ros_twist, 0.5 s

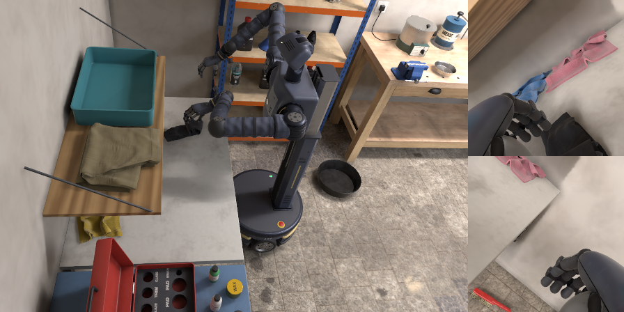R 395 -441 895, 9 1 -100, 99 10 9, 55, tips 15 12 124, 21 82 125, 4 82 125, -13 82 122, -27 84 109. L 496 -73 877, 38 9 -92, -90 -20 -39, 56, tips 15 -12 124, 21 -82 125, 4 -82 125, -13 -82 121, -28 -85 109. Base. Camera 598 1382 2204, -17 -66 -73, -99 10 13

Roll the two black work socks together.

right_twist: {linear: {x: 0.000, y: 0.000, z: 0.000}, angular: {x: 0.00, y: 0.00, z: 0.00}}
right_gripper: {position: 0.055}
right_thumb: {thumb_x: 0.000, thumb_y: 0.000, thumb_z: 0.000}
right_index: {index_x: 0.000, index_y: 0.000, index_z: 0.000}
right_middle: {middle_x: 0.000, middle_y: 0.000, middle_z: 0.000}
right_ring: {ring_x: 0.000, ring_y: 0.000, ring_z: 0.000}
right_little: {little_x: 0.000, little_y: 0.000, little_z: 0.000}
left_twist: {linear: {x: 0.014, y: 0.011, z: -0.049}, angular: {x: 0.05, y: -0.20, z: -0.01}}
left_gripper: {position: 0.056}
left_thumb: {thumb_x: 0.000, thumb_y: 0.000, thumb_z: 0.000}
left_index: {index_x: 0.000, index_y: 0.000, index_z: 0.000}
left_middle: {middle_x: 0.000, middle_y: 0.000, middle_z: 0.000}
left_ring: {ring_x: 0.000, ring_y: 0.000, ring_z: 0.000}
left_little: {little_x: 0.000, little_y: 0.000, little_z: 0.000}
cmd_vel: {linear: {x: 0.000, y: 0.000}, angular: {z: 0.000}}
